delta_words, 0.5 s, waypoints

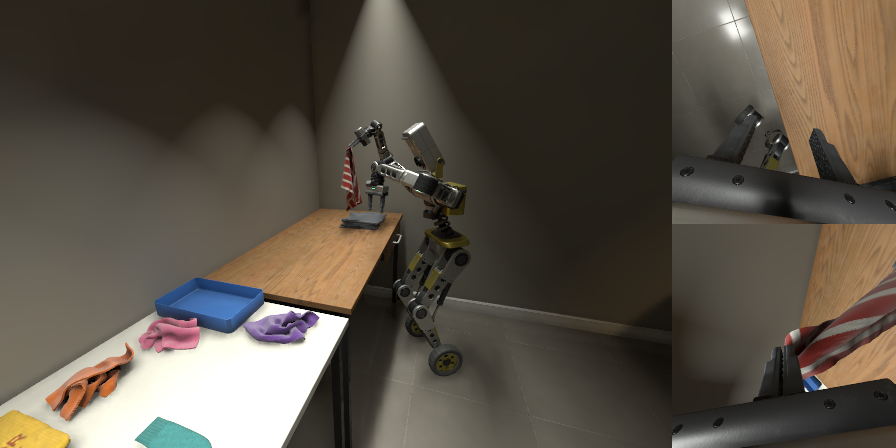R 91 53 1859, -81 57 -13, 57 82 9, 2. L 189 348 1373, -7 100 -5, -65 0 76, 66. Base. Camera 1430, -1 29 96, 100 3 0

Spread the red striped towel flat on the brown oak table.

R right 0 tipaway 0 L right 0 tipaway 0 B511502684
